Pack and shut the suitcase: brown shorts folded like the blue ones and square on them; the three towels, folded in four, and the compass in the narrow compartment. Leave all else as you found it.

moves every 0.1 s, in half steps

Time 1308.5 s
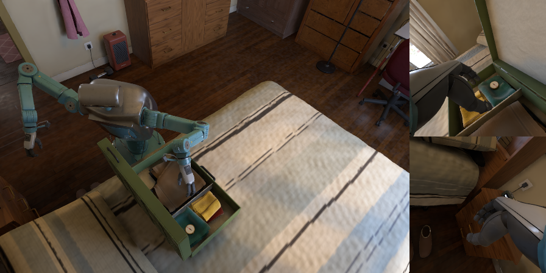C552 R279832464501600506481506402036t515521624i521572625m504572625e262760552 L495792394485597480442508581062t515492625i521415625m504414625e515786480

L488454545514520495500
L486456543514520495500
L486454543512518497500
L488462537510516496500
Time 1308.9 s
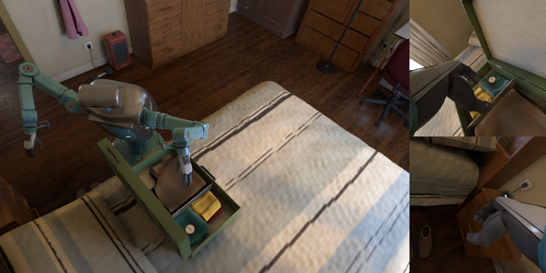C552 R279832464501600506481506402036t515521624i521572625m504572625e262760552 L492784403486598489452503588062t515492625i521415625m504414625e514784479

L493474528508512496500
L495486514
L498496504502502500500
L500500500502500500500
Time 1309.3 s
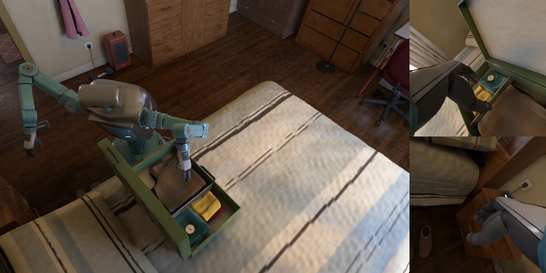C552 R279832464501600506481506402036t515521624i521572625m504572625e262760552 L491780406487599493457501591062t515492625i521415625m504414625e513782478

hold
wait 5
L500502500
hold
hold
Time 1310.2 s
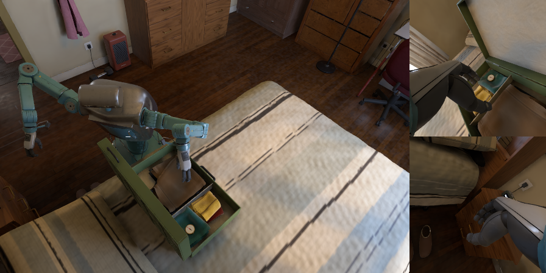C552 R279832464501600506481506402036t515521624i521572625m504572625e262760552 L491780406487599494457500590062t515492625i521415625m504414625e513782478

hold
R500506498 L500506496 B496500505
B485497519
B470494537
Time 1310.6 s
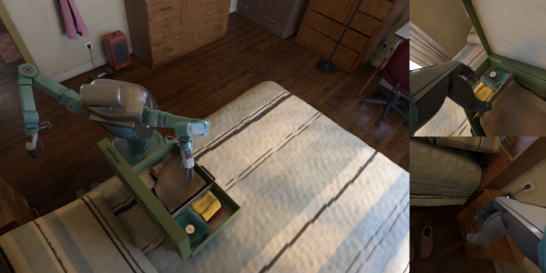C552 R282833464501600507485507401036t515521624i521572625m504572625e262761551 L497782413488599494454500589062t515492625i521415625m504414625e515782484

R500496504500500500500 B460491550
B458490553
R500502500 B463492546
B475495531
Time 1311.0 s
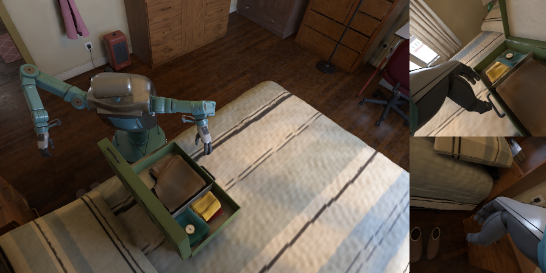C552 R296832466500600507498507400036t515521624i521572625m504572625e264761549 L515781446489599492442500582062t515492625i521415625m504414625e525782520

B490498513
hold
hold
hold
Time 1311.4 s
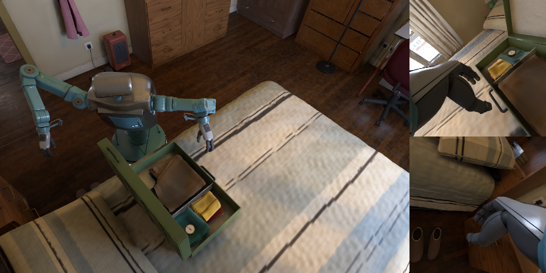C552 R298833466500600507501507400036t515521624i521572625m504572625e265761549 L518781450489599492440500580062t515492625i521415625m504414625e525782526

hold
hold
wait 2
R500494500 L500494500
R500486502e498490502 L500484502e500490500
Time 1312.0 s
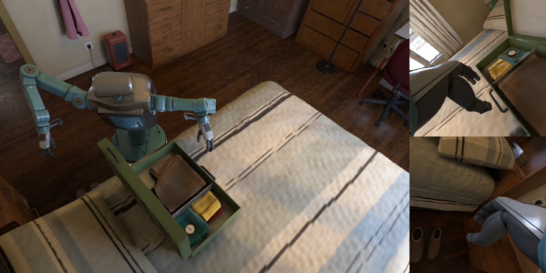C552 R298832466500600507501507400036t515521624i521572625m504572625e265761549 L518780451489599492440500580062t515492625i521415625m504414625e525782526

R500474502e494482504 L500474504498500500500e498480502
R500466502498500500500e492476502 L500466504e498470504
R500460500e490474502 L500460502e498462502
R500452500e490472504 L500452502e496454502
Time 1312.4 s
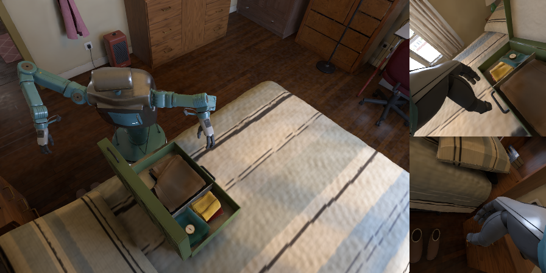C552 R298824467500600506501506400036t515521624i521572625m504572625e263756550 L518772451489599491441501580062t515492625i521415625m504414625e525776526

R500446502e492472506 L500444502e494452498
R500450500e492474504 L500450500e494456498
R500458500e490478502 L500458500e496460502
R500460500e490480500 L500460502e496460504
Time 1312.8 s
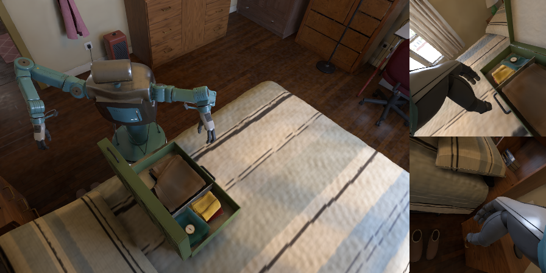C552 R298813467500600506501506400036t515521624i521572625m504572625e262750550 L518762452489599491440501580062t515492625i521415625m504414625e524766526

R500460500e490482500 L500460502e496462504
R500464500e490484500 L500464500e496462504
R500464500e490484500 L500464498e496462506
R500458500e490484500 L500458500498500500500e496458504
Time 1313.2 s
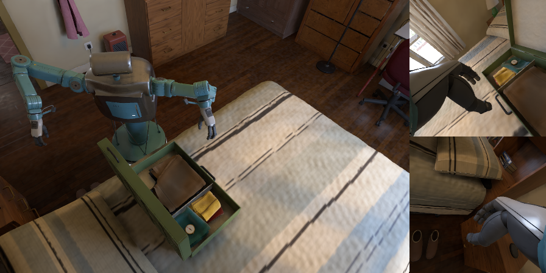C552 R298805467500600506501506400036t515521624i521572625m504572625e260747550 L518753452489599491441501580062t515492625i521415625m504414625e523758526

R502454500e490486500 L500454500e494458502
R500458500e492488498 L500458500e494458502
R500462500e492492498 L498462500e494460502
R500462500e492492498 L500462500e494460502
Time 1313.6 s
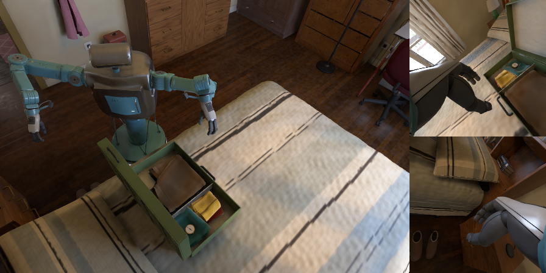C552 R298796467500600506501506400036t515521624i521572625m504572625e258744550 L518744452489599490440501580062t515492625i521415625m504414625e522749527

R500458500e494492498 L500458500e494456502
R498462500e496488500 L500462500e494460502
R498468500e498478500 L500468500e494466502
R500464500e502450502 L500464498e494462502
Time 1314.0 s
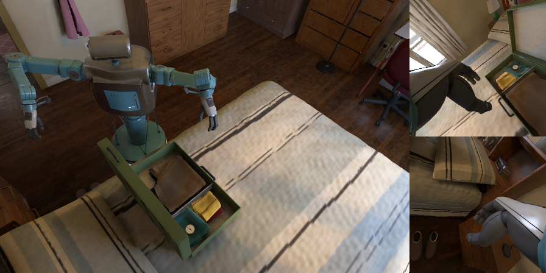C552 R298788467500600506501506400036t515521624i521572625m504572625e257741549 L518737452489599490440501580062t515492625i521415625m504414625e520741527

R500454500e506424504 L500456500500500500500e492454502
R500454500e510416504 L500454500e492452502
R500460498e508428502 L500462498e492460500
R500462498e508432502 L500462498e492460500
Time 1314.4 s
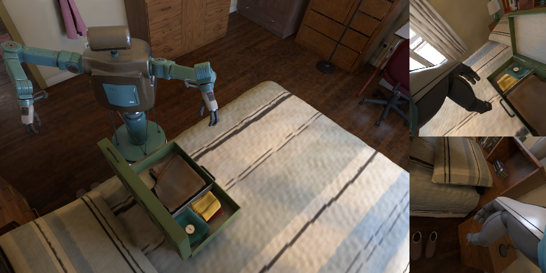C552 R298780467499600506501506400036t515521624i521572625m504572625e259725550 L518729452489599491440501580062t515492625i521415625m504414625e519732527

R500458500e508430502 L500458498e492458500
R500456500e510430502 L500456500500500500500e490456500
R500458498e508438500 L500458498e490460498
R500458498e508438500 L500458496e490460496
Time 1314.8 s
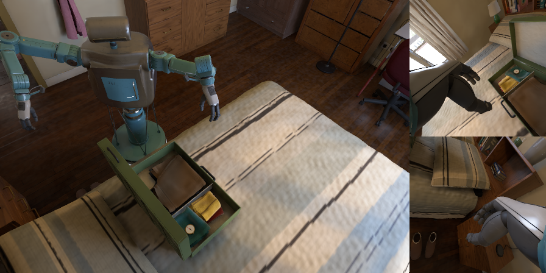C552 R298770467500600506501506400036t515521624i521572625m504572625e261711550 L518718451488599491441500580062t515492625i521415625m504414625e517723527

R500460500e508438498 L500462498e492460498
R500466500500500500500e508440496 L500468500e494464502
R500476500e508454496 L500478498e494474500
R500486498e504472498 L500486496502500500500e496488492
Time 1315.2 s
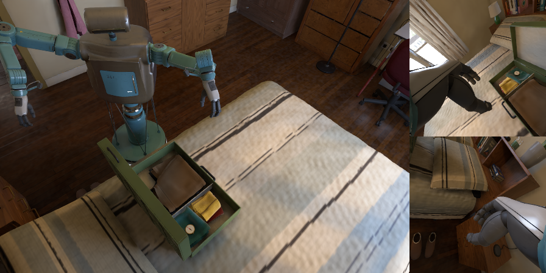C552 R298764467499600506501506400036t515521624i521572625m504572625e262698550 L518712451488599491440500580062t515492625i521415625m504414625e515715527

Le493498490
R500498498500500500500
L500500502
hold
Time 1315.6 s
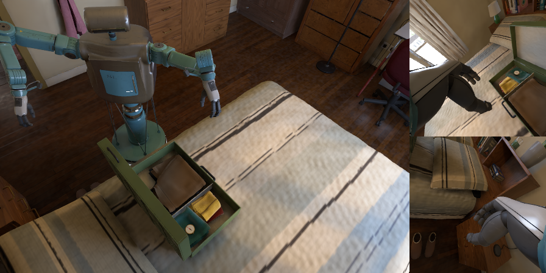C552 R298764466499600507501507400036t515521624i521572625m504572625e263697549 L518712451488599492441500580062t515492625i521415625m504414625e515715526

hold
L486496495498506496500t500499500i500502500m500502500
L470496491496514494500t500494500i500505500m500508500
L455496484494522492500t500490500i500505500m500510500
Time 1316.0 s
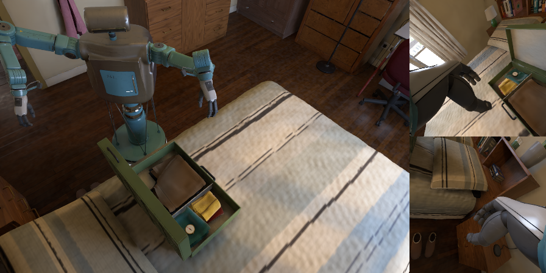C552 R298764466499600507501507400036t515521624i521572625m504572625e263697549 L515712450490599491444502583059t515490625i521417625m504417625e514716525

L447494481495526490500i500505500m500505500
L441492479495528488500t500497500i500505500m500504500
L441492479495530488500t500498500i500505500
L441494479493530488500t500497499i500502500m500503500
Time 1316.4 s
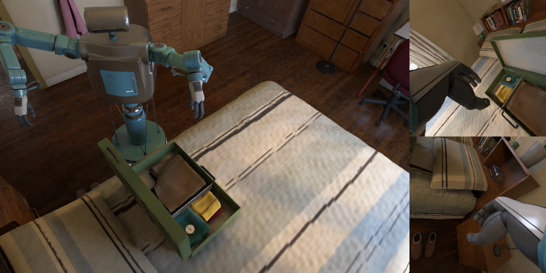C552 R298764466499600507501507400036t515521624i521572625m504572625e263697549 L502710445498599488465511593044t515483625i521424625m504424625e512716522

L443494481493528488500t500499500i500502500m500501500
L443494481493528490500t500496500i500503500m500502500
L441494479495530490500t500501500i500501500m500499500
L441494479495530488500m500499500
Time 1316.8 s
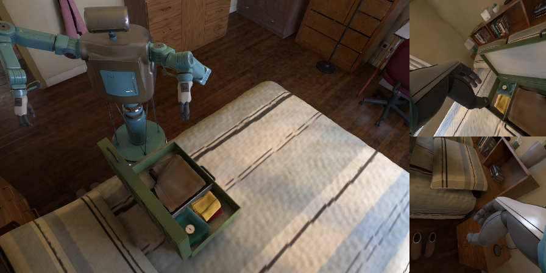C552 R298764466499600507501507400036t515521624i521572625m504572625e263697549 L490709440503598483487517598040t515481625i521426625m504425625e509717518

L441494479493530488500
L441496481493530490500
L443500481492528494500
L443502481490530496500
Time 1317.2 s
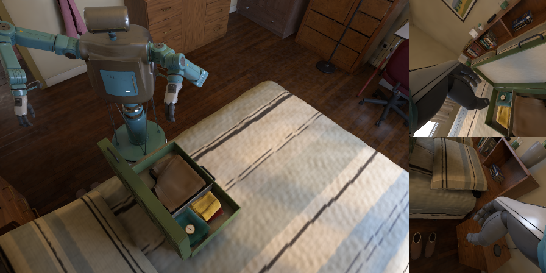C552 R298764466499600507501507400036t515521624i521572625m504572625e263697549 L478709436506597476510523597042t515482624i521425625m504424625e506718514

L445504481490530498500e492506492
L445504481490530498500
L445504481490530498500
L443506479490532500500
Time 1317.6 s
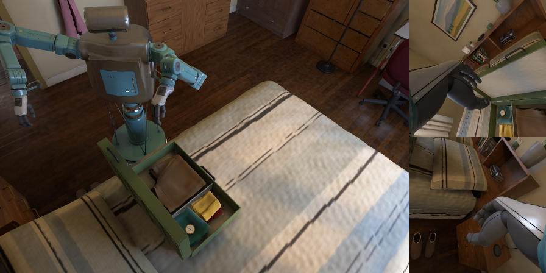C552 R298763466499600507501507400036t515521624i521572625m504572625e263697549 L467709432503595469529529591042t515482624i521425625m504424625e503719512

L443504479490532500500
L445504481490530498500
L445504481490530498500
L445504479490530498500
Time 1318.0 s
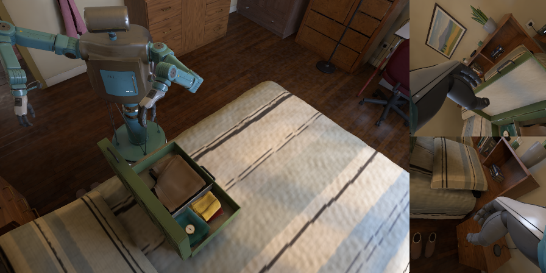C552 R298763466499600507501507400036t515521624i521572625m504572625e263697549 L453710427495592462551535578042t515482624i521425625m504424625e499722508

L445504479490530498500
L453504484492524500500
L467502488494518500500
L482500495496510500500
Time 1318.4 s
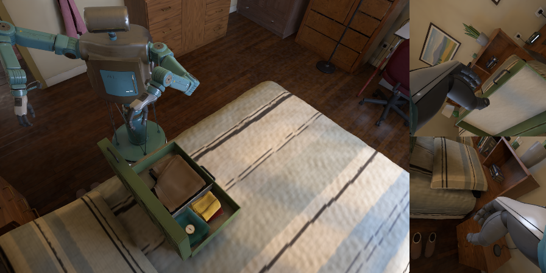C552 R298764466499600507501507400036t515521624i521572625m504572625e263697549 L445711424490591459563538568042t515482624i521425625m504424625e494723504

L494500498
hold
hold
L490504494
L481508487502502498500
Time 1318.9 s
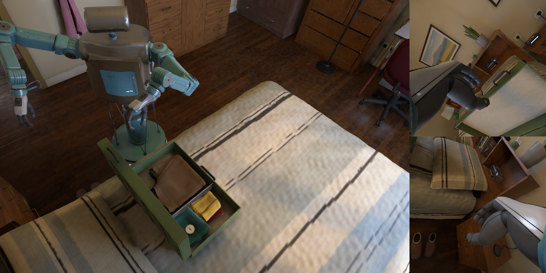C552 R298763466499600507501507400036t515521624i521572625m504572625e263697549 L443711423490590458564538567042t515482624i521425625m504424625e493723504

L469512478502504498500
L463512472500504498500
L459514470
L459514470500502498500
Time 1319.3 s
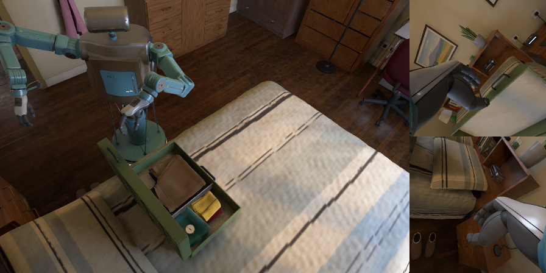C552 R298763466499600507501507400036t515521624i521572625m504572625e263697549 L436714418490591459566537566042t515482624i521425625m504424625e487723500

L459514470500504498500
L459516470500504498500
L459522472
L461526474500502498500
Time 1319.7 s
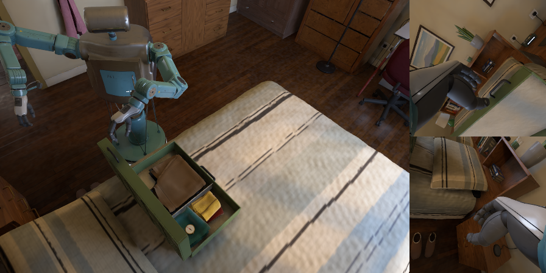C552 R298763466499600507501507400036t515521624i521572625m504572625e263697549 L428717412490591460568535564042t515482624i521425625m504424625e479722496

L463530476
L465530480500502498500
L471526483
L477518487
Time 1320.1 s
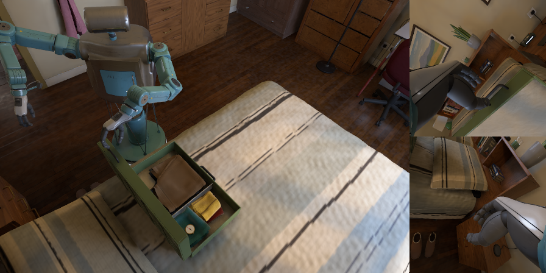C552 R298764466499600507501507400036t515521624i521572625m504572625e263697549 L420724407491592461569534563042t515482624i521425625m504424625e472723494

L486510493500502500500
hold
L500500500500500500500
hold
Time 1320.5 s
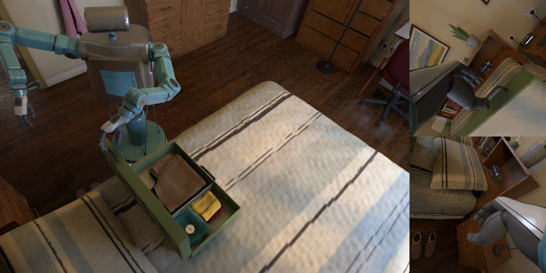C552 R298763466499600507501507400036t515521624i521572625m504572625e263697549 L419725406491592461570534563042t515482624i521425625m504424625e471723494

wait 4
L500498498
hold
hold
hold
L498502500t500495500i500505500m500505500
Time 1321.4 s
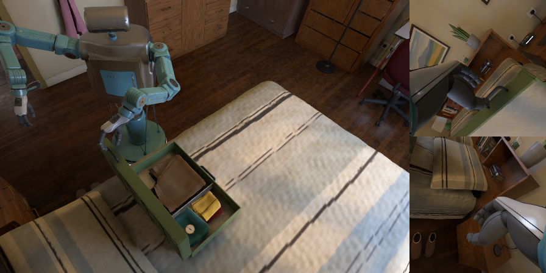C552 R298763466499600507501507400036t515521624i521572625m504572625e263697549 L418725406491592461570534563042t515482624i521425625m504424625e470723494

L498506498
L498510498t500495500i500505500m500505500
L500512496t500498500i500501500m500501500
L500512496t500493499i500504499m500502499
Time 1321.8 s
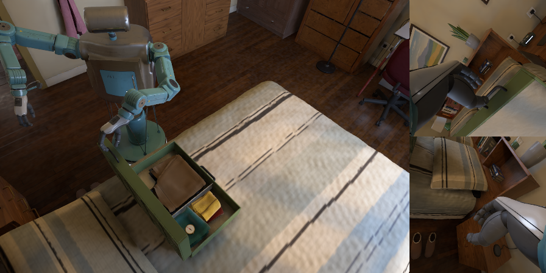C552 R298763466499600507501507400036t515521624i521572625m504572625e263697549 L418726405491592461570534563032t515477624i521430625m504430625e470724493

L498512496t500499500i500501500m500501500
L498512498t500495499i500504499m500502499
L498512498t500502500i500499500m500500501
L500512496
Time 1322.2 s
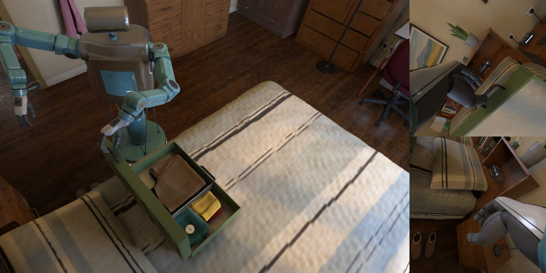C552 R298763466499600507501507400036t515521624i521572625m504572625e263697549 L418729405491592461570534563026t515473624i521433625m504431625e470725493

L498510496i500498501
L498510496
L498512496
L500512496
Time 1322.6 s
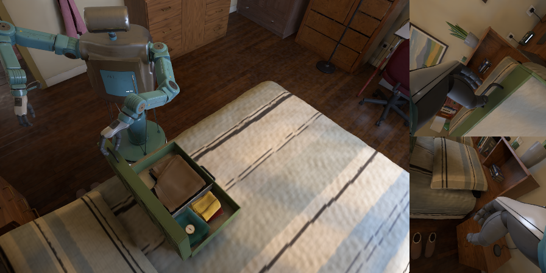C552 R298763466499600507501507400036t515521624i521572625m504572625e263697549 L417731404491592461570534563030t515476624i521431626m504430626e470726493

L500512496
L500510496
L498510498
L498510498e504500500
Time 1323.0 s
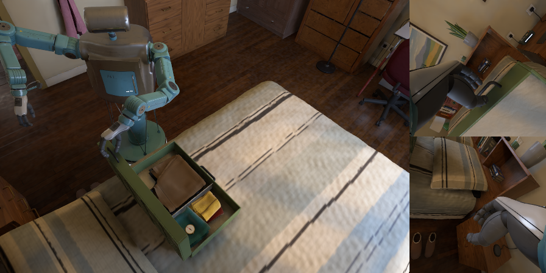C552 R298763466499600507501507400036t515521624i521572625m504572625e263697549 L417733403491592461570534563030t515476624i521431626m504430626e469728493

L498510498
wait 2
L500500500
hold
Lt500497501i500505500m500506500
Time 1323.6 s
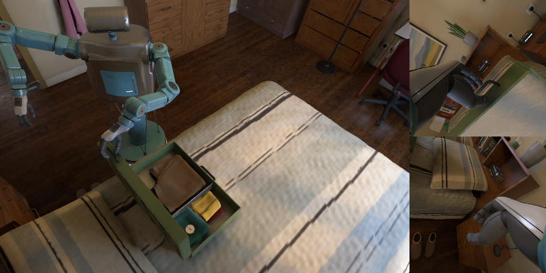C552 R298763466499600507501507400036t515521624i521572625m504572625e263697550 L417735403491592461570534563030t515476624i521431626m504430626e470728493

Lt500496501i500506500
Lt500495500i500506499m500506499
Lt500494500i500506500m500506500
Lt500494500i500505500m500506500
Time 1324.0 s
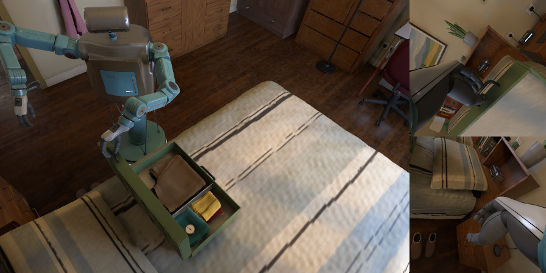C552 R298763466499600507501507400036t515521624i521572625m504572625e263697549 L417735403491592461570534563018t515471625i521438625m504438625e470728493

Li500505500m500505500
Lt500495500i500506500m500506500
Lt500494500i500505500m500506500
Lt500494500i500506500m500506500
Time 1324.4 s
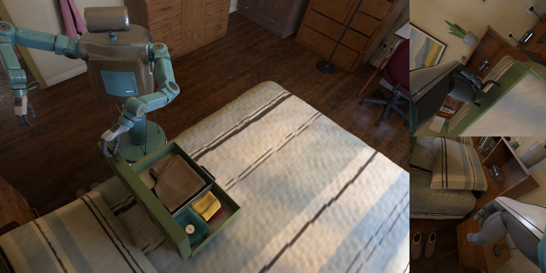C552 R298763466499600507501507400036t515521624i521572625m504572625e263697549 L417735403491592461570534563005t515465625i521445626m504445626e470728493

Lt500497499i500502499m500502499
Lt501491497i499505498m501503498
Lt501484494i499508496m501505497
Lt502481492i499510495m501507496
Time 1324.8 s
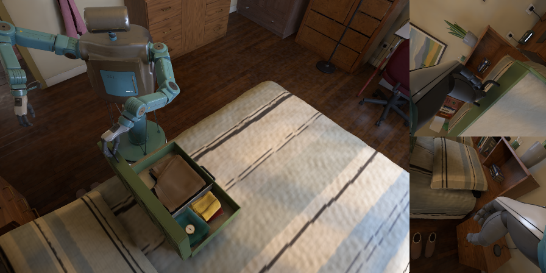C552 R298764466499600507501507400036t515521624i521572625m504572625e263697549 L417735403491592461570534563001t515463625i521448625m504446626e470728493

Lt501483493i499509496
Lt501483493i499509496m500507496
Lm500507497
hold
hold
L500496500
hold
hold
hold
L500496500
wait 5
L506494504500500502500
